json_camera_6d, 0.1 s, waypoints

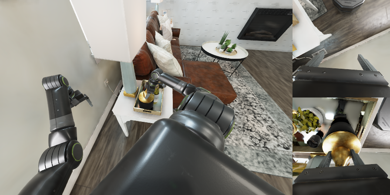R 2 -25 796, -34 61 72, -2 76 -65, 60. L -380 78 569, 0 65 76, -66 57 -49, 110. Camera 1354, 0 -65 -76
{"right": {"position": [0.002, -0.025, 0.796], "rotation": [0.941, 0.235, 0.245, -0.019, 0.759, -0.651], "gripper": 0.060}, "left": {"position": [-0.380, 0.078, 0.569], "rotation": [0.753, 0.498, -0.431, -0.658, 0.569, -0.493], "gripper": 0.110}}

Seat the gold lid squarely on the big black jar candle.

{"right": {"position": [0.001, -0.023, 0.801], "rotation": [0.940, 0.239, 0.244, -0.023, 0.757, -0.653], "gripper": 0.057}, "left": {"position": [-0.379, 0.077, 0.569], "rotation": [0.753, 0.498, -0.430, -0.658, 0.570, -0.492], "gripper": 0.110}}
